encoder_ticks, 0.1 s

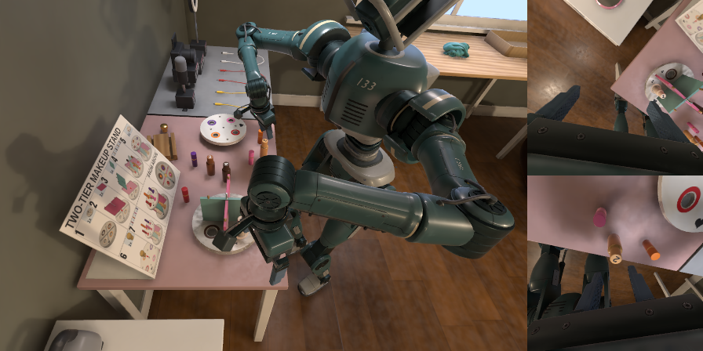R joints 65 67 -89 140 -98 89 69, 218 -230 137, -28 -2 -96, 7 -100 0, 42. L joints 107 49 -98 85 -79 96 -144, 513 288 324, 0 0 -100, 0 -100 0, 110. Torso joints 442. Base. Camera 664 507 836, -35 -57 -74, -89 45 8
2787,2813,1038,3640,935,3061,2831,42,3264,2601,933,3015,1145,3136,411,110,442,0,0,2048

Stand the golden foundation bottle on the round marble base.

2780,2813,1033,3636,924,3056,2830,42,3265,2601,933,3016,1145,3136,412,110,442,0,0,2048
